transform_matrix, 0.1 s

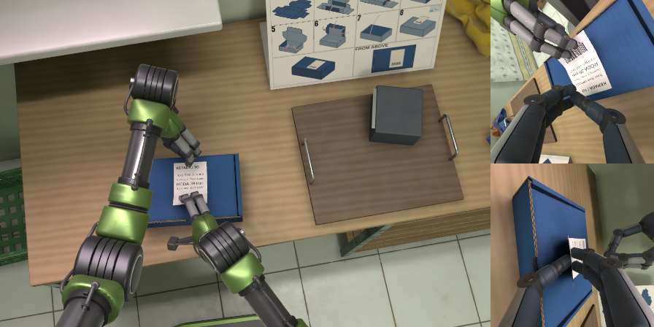R 487 7 102, 78 29 -56, 59 -4 81, 0, tips 0 -8 145, 12 5 146, -12 5 146. L 581 -4 135, -49 -36 -79, 45 67 -59, 0, tips 0 6 144, 12 -3 146, -12 -3 146. Base. Camera 212 -87 1354, 27 -3 -96, -12 -99 0
right matrix: -0.208 0.589 0.781 0.487 0.957 -0.041 0.287 0.007 0.201 0.807 -0.555 0.102; gripper: 0.000; thumb: 0.000 -0.008 0.145; index: 0.012 0.005 0.146; middle: -0.012 0.005 0.146
left matrix: -0.746 0.446 -0.495 0.581 0.644 0.674 -0.363 -0.004 0.171 -0.589 -0.789 0.135; gripper: 0.000; thumb: 0.000 0.006 0.144; index: 0.012 -0.003 0.146; middle: -0.012 -0.003 0.146
base: 0.000 0.000 0.000

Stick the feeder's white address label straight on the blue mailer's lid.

right matrix: -0.209 0.589 0.780 0.487 0.957 -0.041 0.287 0.007 0.202 0.807 -0.555 0.102; thumb: 0.000 0.000 0.142; index: 0.012 -0.003 0.142; middle: -0.012 -0.003 0.143
left matrix: -0.747 0.445 -0.493 0.581 0.643 0.674 -0.364 -0.003 0.170 -0.589 -0.790 0.135; thumb: 0.000 0.005 0.144; index: 0.012 -0.002 0.146; middle: -0.012 -0.002 0.145
